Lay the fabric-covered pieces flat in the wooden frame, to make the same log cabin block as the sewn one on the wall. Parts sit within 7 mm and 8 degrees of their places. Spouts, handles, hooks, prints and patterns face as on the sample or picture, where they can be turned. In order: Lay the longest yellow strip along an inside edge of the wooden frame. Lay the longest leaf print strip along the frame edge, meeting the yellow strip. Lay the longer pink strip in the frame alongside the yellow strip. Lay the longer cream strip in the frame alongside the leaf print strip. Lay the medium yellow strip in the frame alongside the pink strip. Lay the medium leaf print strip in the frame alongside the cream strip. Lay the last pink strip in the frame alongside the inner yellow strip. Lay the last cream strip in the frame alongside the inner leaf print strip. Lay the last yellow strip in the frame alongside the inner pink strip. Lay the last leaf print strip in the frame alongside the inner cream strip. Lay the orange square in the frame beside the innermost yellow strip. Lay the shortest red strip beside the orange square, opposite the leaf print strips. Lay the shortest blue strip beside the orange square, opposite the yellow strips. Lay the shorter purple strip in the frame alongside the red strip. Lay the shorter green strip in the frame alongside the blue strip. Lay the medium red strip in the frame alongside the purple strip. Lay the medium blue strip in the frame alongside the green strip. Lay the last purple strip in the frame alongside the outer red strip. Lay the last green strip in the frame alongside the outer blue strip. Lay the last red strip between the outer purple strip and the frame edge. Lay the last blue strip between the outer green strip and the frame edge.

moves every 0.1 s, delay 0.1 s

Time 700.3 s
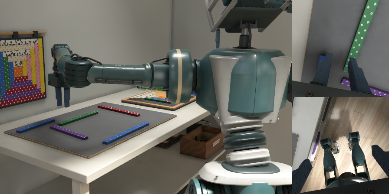C513 R590527608500600500600499503110e660488583 L415586581500600500586500450030e448539514

L458500465
L465500471
L474500479
L487500490
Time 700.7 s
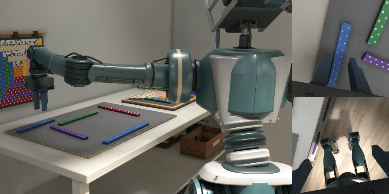C513 R590527608501600500600499503110e660488583 L396586567500600500587500451030e448538513

hold
L500500500
hold
hold
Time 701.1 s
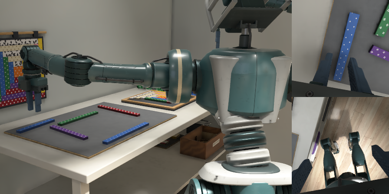C513 R590528608501600500600499503110e660488583 L394586565499600500587500450030e448538513

L501504499
L502508499
L502515497
L503521496
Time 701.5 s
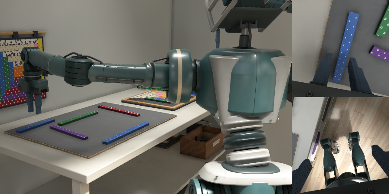C513 R590528608501600500600499503110e660488583 L394588565499600500587501450030e448538512

L504524496
L504523496
L502518497500499500500e501505496
L500512499e500505499
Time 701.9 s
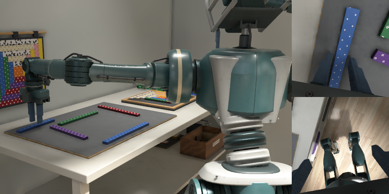C513 R590527608501600500600499503110e660488583 L395598562499600499587500451030e449539509

hold
hold
hold
L500500500500500500487
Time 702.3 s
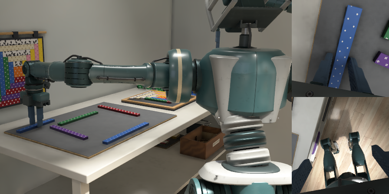C513 R590528608501600500600499503110e660488583 L395600563499600499587501451030e449539509

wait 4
L500500500500500500495
hold
hold
L500492500
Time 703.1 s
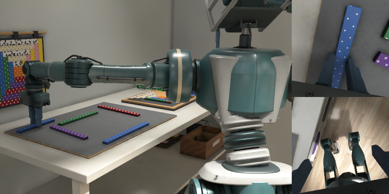C513 R590528608501600500600499503110e660488583 L395600563499600499587501451021e449539509

L502483501
L510474509500496500500
L520472519500491500500
L530480529500487500500
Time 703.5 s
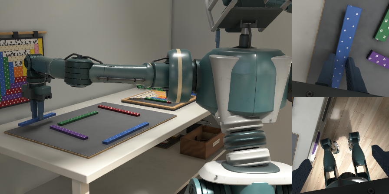C513 R590527608501600500600499503110e660488583 L399591566499600499590501456021e449538509

L538490536500485499500
L542497540500484499500
L542499541500484499500e495506515
L542500540500484499500
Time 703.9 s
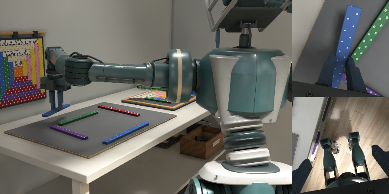C513 R590528608501600500600499503110e660488583 L414588579499600499597501475021e449538511

L542500540500484499500
L542501540500484500500
L542500540500484500500
L541500540501483500500
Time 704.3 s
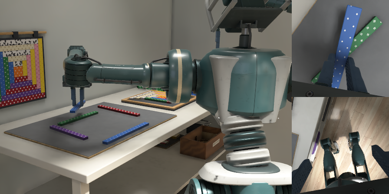C513 R590527608501600500600499503110e660488583 L432588595499600499600501497021e447540521

L541500540501483499500
L542500540500484499500
L541500540500484500500
L541500540500484500500
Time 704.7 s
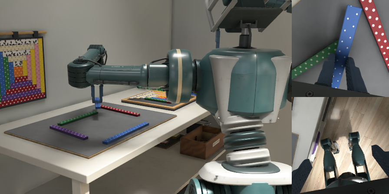C513 R590528608501600500600499503110e660488583 L452588614499600499597501523021e446545540

L542500540500484500500
L542500540500484500500e509506546
L542500541501483500500
L541500540501483500500
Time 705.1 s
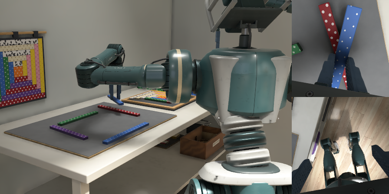C513 R590528608501600500600499503110e660488583 L468588628499600499591501542021e449548554

L541501540500484499500
L541500540500484499500
L541500541500484500500
L541500540501484500500
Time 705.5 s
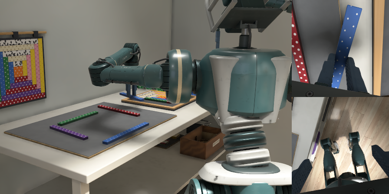C513 R590528608501600500600499503110e660488583 L486588644499600499579501562021e458550573

L542500540501484500500
L541500540500485500500
L539500538500485500500
L531500530500488500500
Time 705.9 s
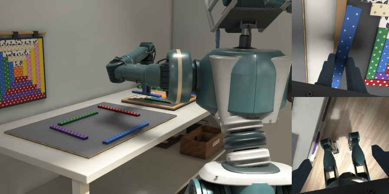C513 R590528608501600500600499503110e660488583 L506588661499600498561502580021e477549594

L522500522501491500500
L512500512
hold
hold
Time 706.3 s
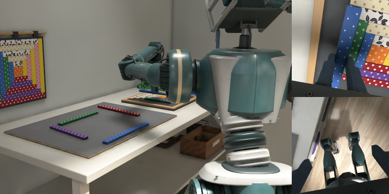C513 R590528608501600500600499503110e660488583 L512588667499600499554501584021e484548599

L500500500500500500500
L500500500
L500501500
L499504500
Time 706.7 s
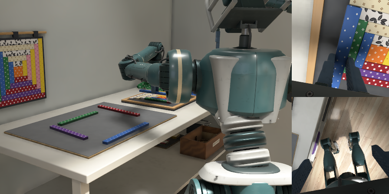C513 R590528608501600500600499503110e660488583 L512588667499600499554501584021e484548599

L499509501
L499514503500499500500
L500518503
L500516502
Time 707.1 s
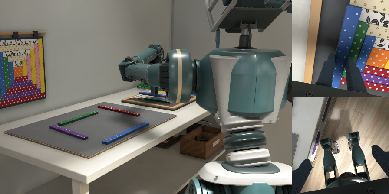C513 R590528608501600500600499503110e660488583 L512592668499600499553501585021e485550599

L500511501500500501500
L500508501
L500507501
L499505502
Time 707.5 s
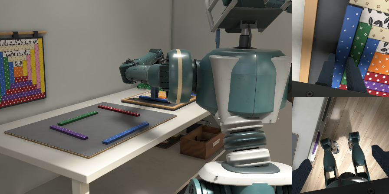C513 R590528608501600500600499503110e660488583 L512597668498600499553502585021e485552599

L499503503
L499501504
hold
hold
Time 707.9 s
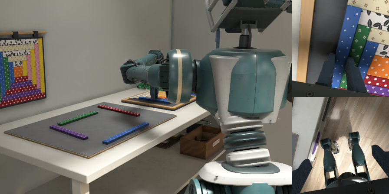C513 R590528608501600500600499503110e660488583 L511598670498600499553502585021e486552600

L500500501500500500510
L500500501500500500505
hold
hold
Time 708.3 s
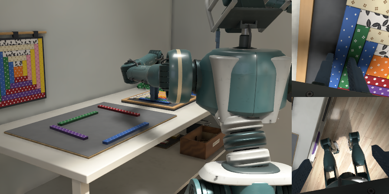C513 R590528608501600500600499503110e660488583 L511598670498600499553502585026e487552600

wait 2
L500492500500500500504
L499484498
L495473491
L488470481
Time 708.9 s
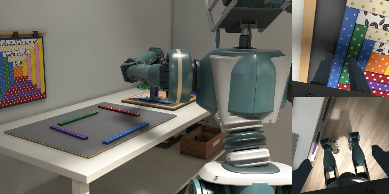C513 R590528608501600500600499503110e660488583 L511594669498600499553502585030e486551600

L480475468500501500500
L474486457
L471495452499502500500
L471499451
